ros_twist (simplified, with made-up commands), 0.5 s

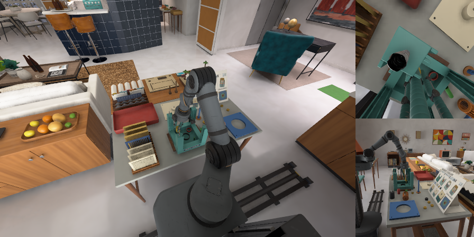R 566 -85 94, 13 12 -98, 96 -28 9, 31. Base. Camera 13 139 852, 62 -25 -74, -37 -93 0

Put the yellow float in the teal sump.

twist: {linear: {x: 0.001, y: 0.000, z: -0.010}, angular: {x: 0.00, y: 0.00, z: 0.00}}
gripper: {position: 0.027}
cmd_vel: {linear: {x: 0.000, y: 0.000}, angular: {z: 0.000}}
